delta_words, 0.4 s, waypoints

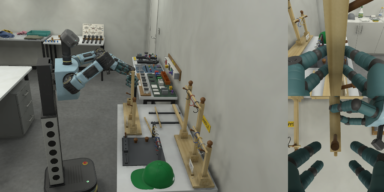R -110 619 1814, 89 43 12, -12 -1 99, 46, tips 19 -31 131, 19 31 131, -19 31 131, -19 -30 131. L -56 737 1824, 12 17 -98, -99 0 -12, 17, tips 18 16 130, 19 -17 130, -19 -17 130, -19 16 130. Base. Camera 1060, 2 42 91, 100 -5 0

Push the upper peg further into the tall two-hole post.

R right 24 down 14 away 2 cw 1 tipright 1 open 1t500499499i500500500m500500500r500500500 L down 1 close 15t500474487i500541470m500540472r500461473 B500500500
